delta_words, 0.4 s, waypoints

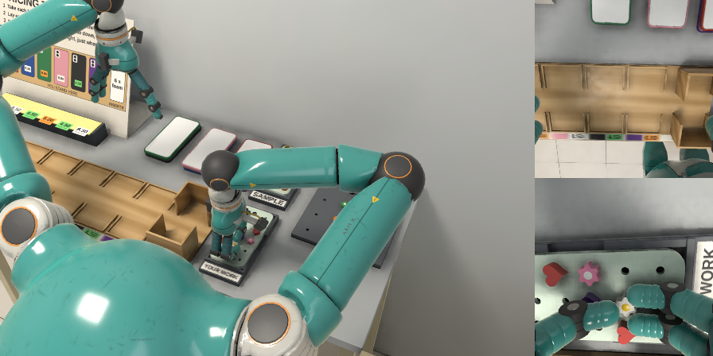R -69 902 746, 5 99 10, -42 11 -90, 5, tips 0 -12 128, 12 10 130, -12 10 130. L -291 682 943, 0 100 0, 90 0 -45, 126, tips 0 75 145, 12 -74 147, -12 -74 147. Base. Camera 928, 0 69 72, 100 0 0

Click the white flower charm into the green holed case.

R up 2 tipaway 0 open 6t500497501i500503500m500503500 L right 0 B500500500
